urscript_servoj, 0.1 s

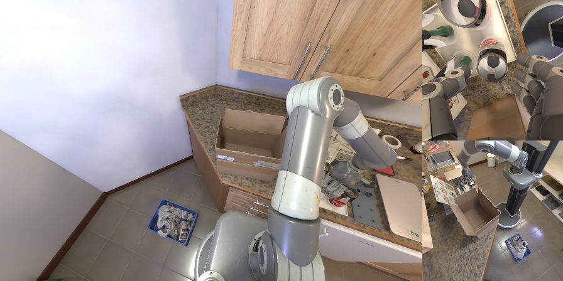R joints -10 54 -60 113 45 61 111, 465 -298 1087, 1 -1 -100, -86 51 -1, 77, tips 0 -51 176, 30 48 178, 0 49 179, -30 48 178. Torso joints 989. Base. Camera 12 177 1849, 57 17 -81, 29 -96 0
servoj([-0.1745, 0.9428, -1.0411, 1.9653, 0.7903, 1.0686, 1.9370])
rq_move(126)
set_thumb([0.000, -0.051, 0.176])
set_index([0.030, 0.048, 0.178])
set_middle([0.000, 0.049, 0.179])
set_ring([-0.030, 0.048, 0.178])
set_torso([0.989])
set_base([0.000, 0.000, 0.0000])

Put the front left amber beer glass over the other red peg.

servoj([-0.2222, 0.8495, -1.1269, 2.0062, 0.6742, 1.1214, 1.9451])
rq_move(127)
set_thumb([0.000, -0.050, 0.176])
set_middle([0.000, 0.050, 0.178])
set_ring([-0.030, 0.049, 0.178])
set_base([0.000, 0.000, -0.0003])
